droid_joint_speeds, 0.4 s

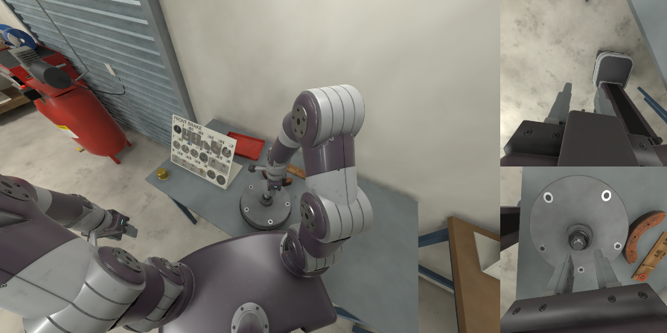R joints 1 9 24 128 0 19 105, 324 -191 203, 1 0 -100, 96 -27 1, 36. L joints 40 -1 29 122 1 28 -44, 264 362 235, 1 0 -100, -6 -100 0, 40. Torso joints 836. Base. Camera 11 -16 842, 57 -15 -81, -25 -97 0

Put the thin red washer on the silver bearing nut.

[0.64, 0.23, -0.12, -0.36, 0.00, 0.26, -0.32, 0.57, 0.01, 0.00, 0.00, 0.00, 0.00, 0.00, -0.01, 0.57, 0.000, 0.000, 0.000, 0.000]
